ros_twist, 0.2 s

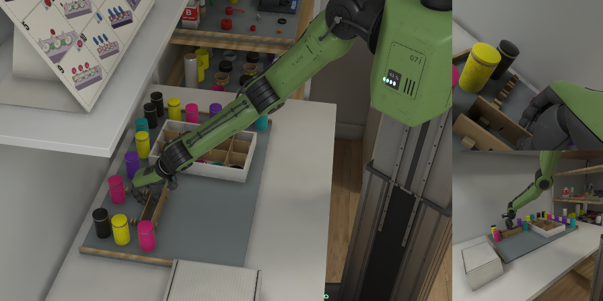R 401 -555 61, -7 -5 -100, 57 -82 0, 13, tips 15 33 125, 24 61 125, 7 61 125, -10 40 66. Base. Camera 1070 444 1293, -53 -53 -66, -71 70 0

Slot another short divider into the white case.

twist: {linear: {x: 0.000, y: 0.000, z: 0.000}, angular: {x: 0.00, y: 0.00, z: 0.00}}
gripper: {position: 0.004}
thumb: {thumb_x: 0.003, thumb_y: 0.020, thumb_z: -0.002}
index: {index_x: -0.005, index_y: -0.008, index_z: 0.000}
middle: {middle_x: -0.003, middle_y: -0.008, middle_z: 0.002}
ring: {ring_x: 0.000, ring_y: 0.000, ring_z: 0.000}
cmd_vel: {linear: {x: 0.000, y: 0.000}, angular: {z: 0.00}}
